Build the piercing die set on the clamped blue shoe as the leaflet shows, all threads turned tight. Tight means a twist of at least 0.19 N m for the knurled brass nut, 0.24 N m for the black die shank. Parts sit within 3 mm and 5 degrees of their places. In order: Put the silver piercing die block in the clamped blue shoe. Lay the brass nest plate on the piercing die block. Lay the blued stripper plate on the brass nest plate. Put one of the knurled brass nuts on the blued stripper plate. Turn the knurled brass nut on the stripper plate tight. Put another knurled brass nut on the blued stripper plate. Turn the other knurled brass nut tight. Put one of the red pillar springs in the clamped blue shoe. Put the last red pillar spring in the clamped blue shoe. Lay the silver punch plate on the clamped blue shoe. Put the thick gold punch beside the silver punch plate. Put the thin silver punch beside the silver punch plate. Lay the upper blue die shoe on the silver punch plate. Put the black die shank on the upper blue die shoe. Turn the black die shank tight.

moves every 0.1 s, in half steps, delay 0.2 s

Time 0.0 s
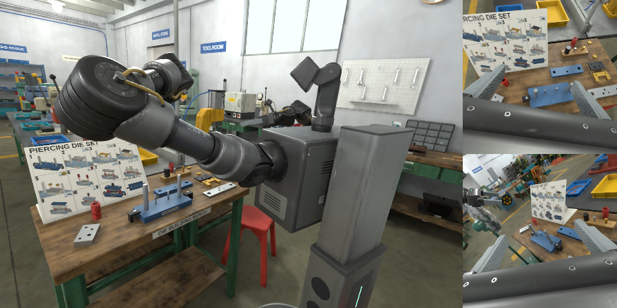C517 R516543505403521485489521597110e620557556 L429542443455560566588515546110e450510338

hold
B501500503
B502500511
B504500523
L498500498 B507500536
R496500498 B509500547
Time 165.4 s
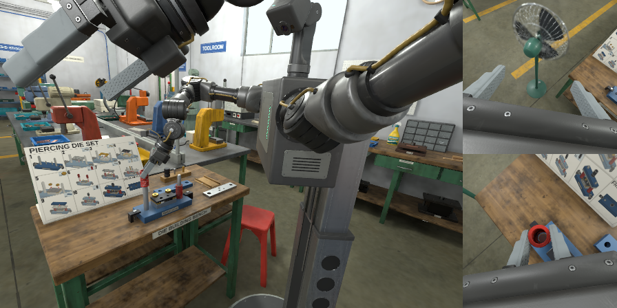C517 R418592452445582484471500596032e455509519 L455505314420560497508515599110e555474276

R500566502
R500572502
R502572500
R500568500
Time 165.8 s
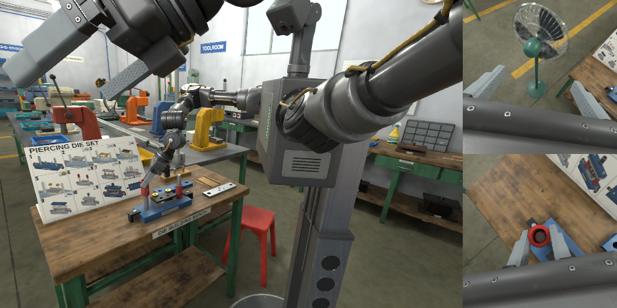C517 R418605452445582484471500596032e455519519 L455505314420560497508515599110e555474276

R500554500
R500538502
R502524500
R500518500e500508496
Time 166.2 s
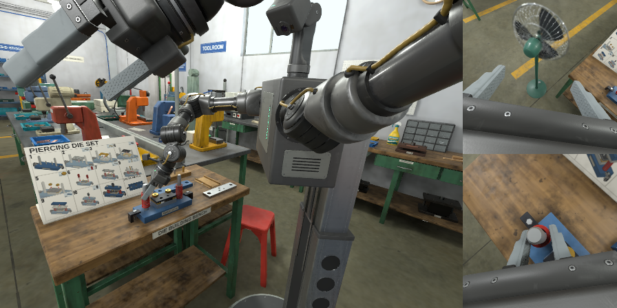C517 R417615452445582484471500596032e455527519 L455505315420560497508515599110e555474276

hold
R500502500
hold
hold
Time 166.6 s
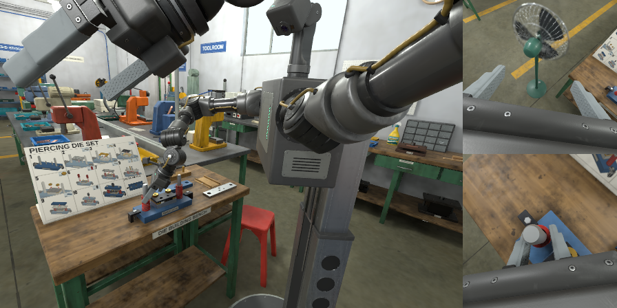C517 R418618452445582484472500596032e455529519 L455505314420560497508515599110e555474276

R500500500500500500511
hold
hold
hold
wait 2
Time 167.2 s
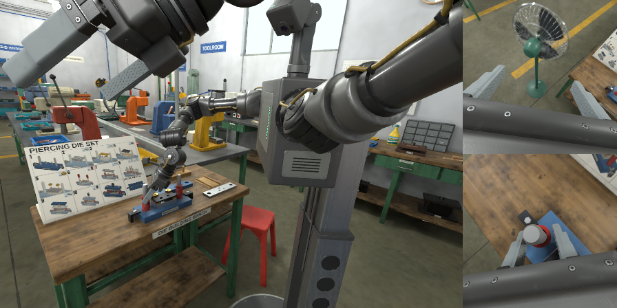C517 R417618452445582484471500596043e455529519 L455505314420560497508515599110e555474276

hold
R506492502
R512484504
R522468506
R532454510500500500532
R546438518
R556428530500498498500
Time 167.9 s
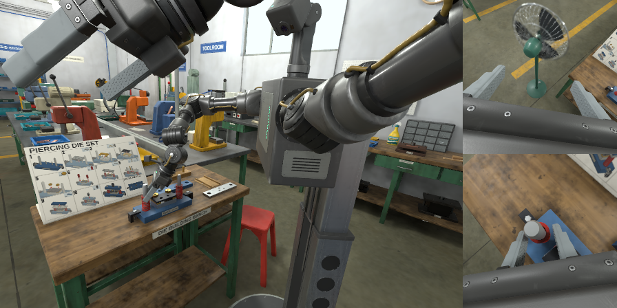C517 R420614453445582484471500596043e455525521 L455505314420560497508515599110e555474276

R564430552502494498500
R564438574502490496500e536442580
R560454592502488496500e557460608
R556466602502486494500e579476628
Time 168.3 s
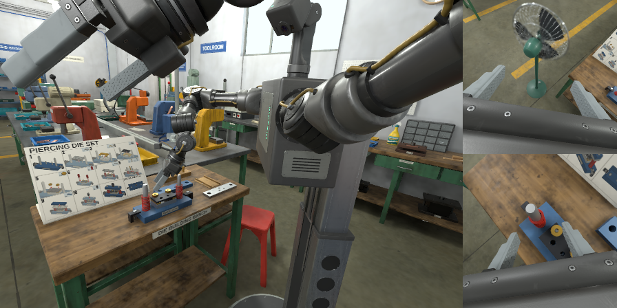C517 R431601460446582482469500595075e459514530 L455505314420560497508515599110e555474276

R553480608502484494500e599494638
R551488608502482494500
R557500604502482494500
R562504602502480494500
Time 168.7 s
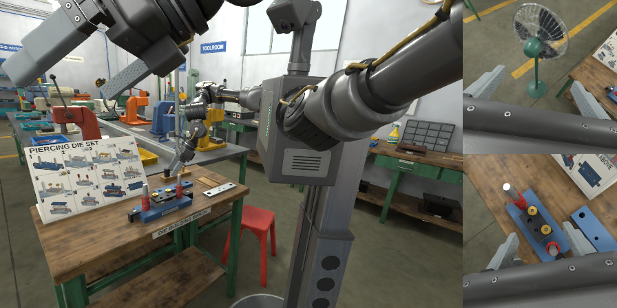C517 R442594480450584479460500592075e477512556 L455505315420560497508515599110e555474276

R572514596502480494500
R580520588502480494500
R588526578504482494500
R594530568504482494500
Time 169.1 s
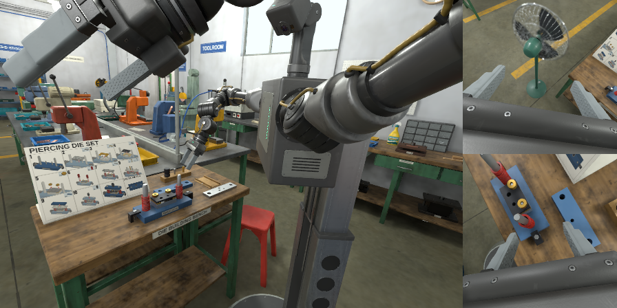C517 R452595497456586474450500586075e498515573 L455505315420560497508515599110e555474276

R600536558504482494500
R602542550504482496500
R604550543504482496500
R602556534504482496500
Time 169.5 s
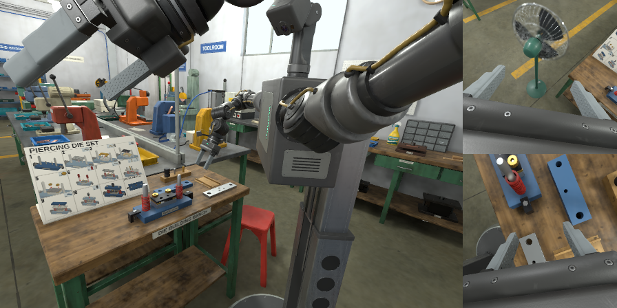C517 R473602513463589471438500579075e531520584 L455505314420560497508515599110e555474276

R592564526502484496500
R576570518502486496500
R548568510502490498500
R522558502502494498500
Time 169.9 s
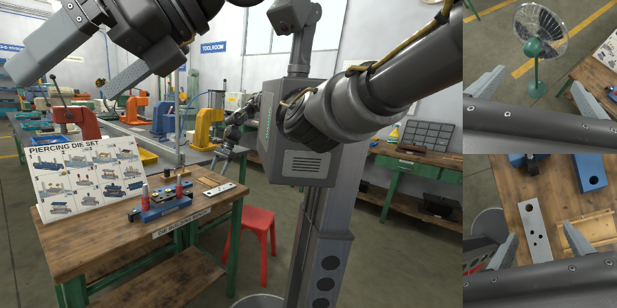C517 R490612519468590470430500572075e544520585 L455505315420560497508515599110e555474276

R504542498
R498526496
R498512498
R500504498
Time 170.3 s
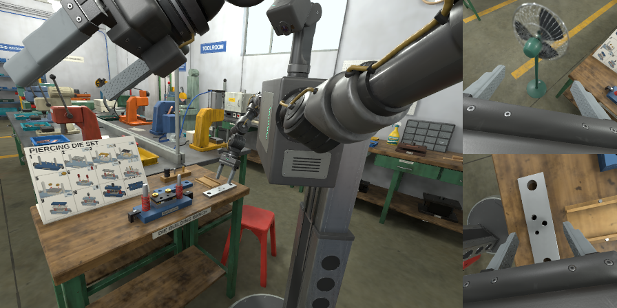C517 R496624520471591469427500568075e541522585 L455505315420560497508515599110e555474276

hold
hold
hold
hold
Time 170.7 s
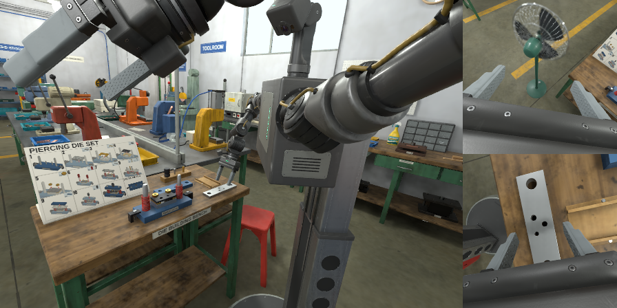C517 R496625519471591469427500568075e541523585 L455505315420560497508515599110e555474276

R498504498
R498510496
R496522492
R494530490500502500500
R490534488
R490534488e470528494
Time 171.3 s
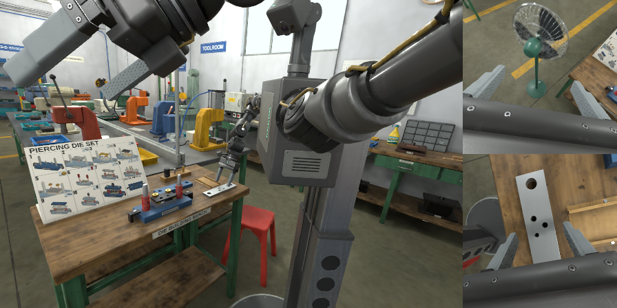C517 R495628518471591469427500568075e536525585 L455505314420560497508515599110e555474276

R492526492
R496518494
hold
hold
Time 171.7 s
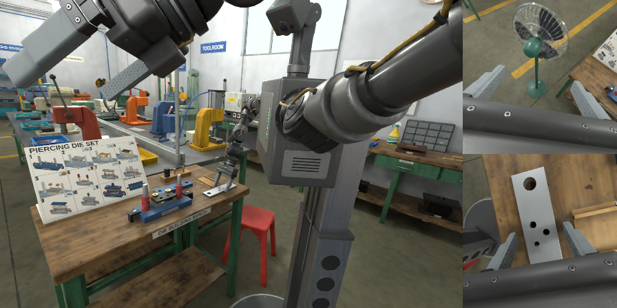C517 R493634516471591469428500569075e531529583 L455505315420560497508515599110e555474276

hold
R500500500500500500460
R500500500500500500460
R500500500500500500460
R500500500500500500460
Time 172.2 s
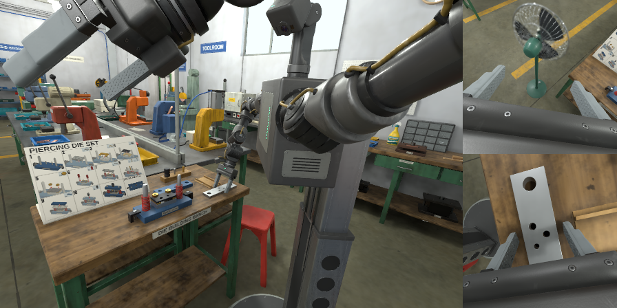C517 R493634516471591469428500569075e531530583 L455505314420560497508515599110e555474276

R500500500500500500490
R500500500500500500490
R500500500500500500490
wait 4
R500492500
R500480500
R498460498
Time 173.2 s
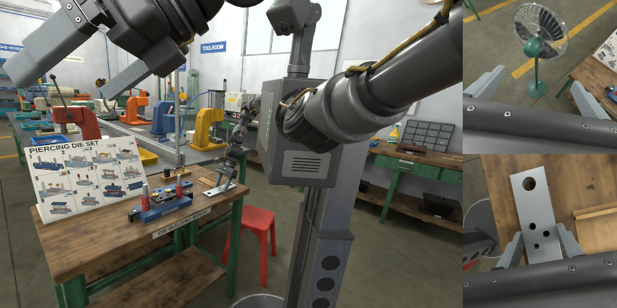C517 R493634516471591469428500569054e531530583 L455505314420560497508515599110e555474276

R494438496
R486410492
R472396490
R450396486
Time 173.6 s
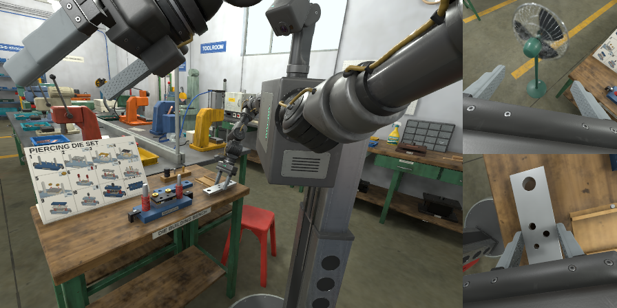C517 R493627516472591470428500569054e536525584 L455505315420560497508515599110e555474276

R430404484
R414412484
R406418482
R402426478e414478484
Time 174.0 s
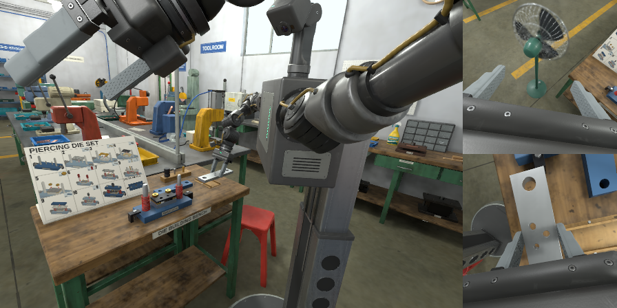C517 R483608514472591470428500569054e531521584 L455505315420560497508515599110e555474276

R398428472e406472478
R396434465
R400440458
R404444446
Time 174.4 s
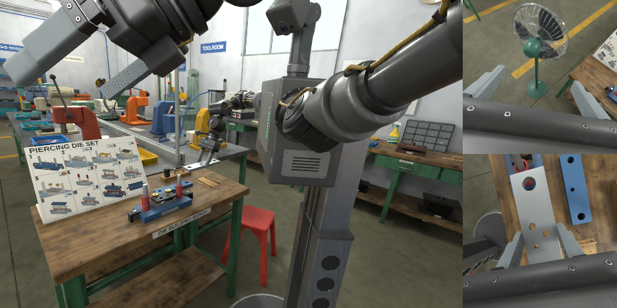C517 R464595509472591470428500569054e513517580 L455505315420560497508515599110e555474276

R412450434
R422456420e396470437
R434464406e396474429 Le502504500
R450478398e404478426
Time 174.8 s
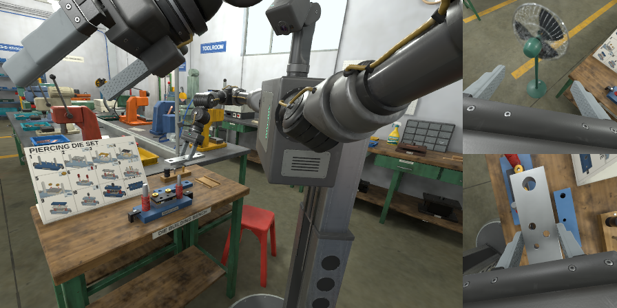C517 R448587500472591470428500569054e498514573 L455505315420560497508515599110e555474276

R463490390
R472510398
R478526408
R484540438
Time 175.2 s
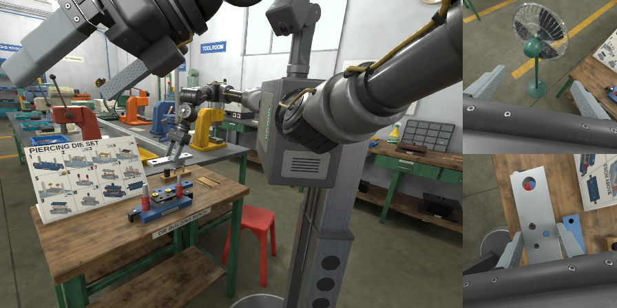C517 R436584481471591470428500569054e478510558 L455505315420560497508515599110e555474276

R490542464
R498534488
R502522498
hold
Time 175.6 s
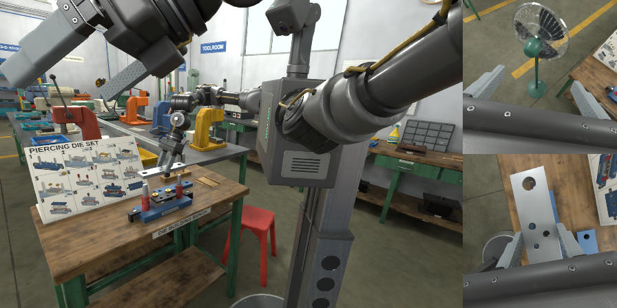C517 R432593466471591470428500569054e467517545 L454505314420560497508515599110e555474276

R502498502
hold
hold
hold
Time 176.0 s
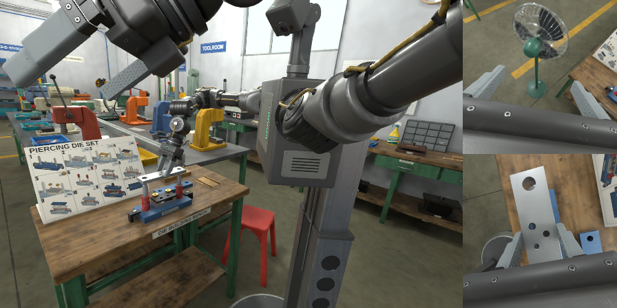C517 R432595466471591470428500569054e467518545 L455505315420560497508515599110e555474276

R504496502
R504500502
R504504502
R502504500498500502500
